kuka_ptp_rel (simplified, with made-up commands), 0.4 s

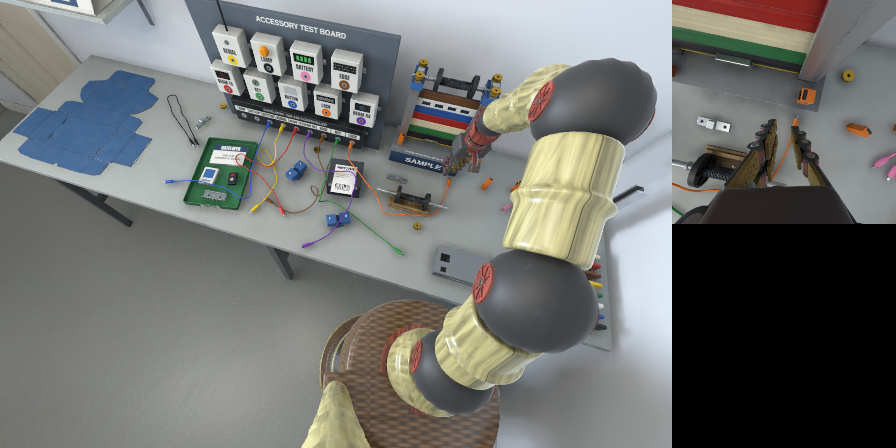R joints 17 21 37 82 7 30 -23, 653 -171 99, 19 1 -98, -1 -100 -1, 22. Torso joints 190. Base. Camera 40 191 909, 43 2 -90, 5 -100 0

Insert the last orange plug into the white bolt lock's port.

PTP_REL {A1 1.15, A2 1.07, A3 0.41, A4 -0.65, A5 0.50, A6 -0.74, A7 -2.02}
